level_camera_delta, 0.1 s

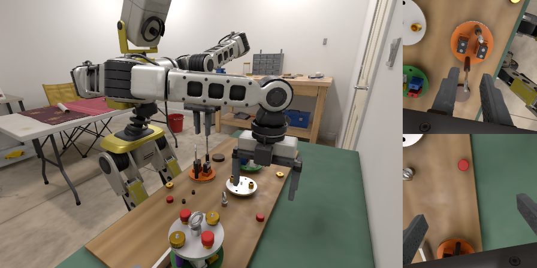R 131 282 390, 0 100 0, 89 0 -45, 110. L -1 240 642, 0 100 0, -87 0 49, 27. Base. Camera 424, -1 36 93, 100 2 0

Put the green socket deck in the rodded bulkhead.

R506505536500499500500 L530499546500500500500 B500500500
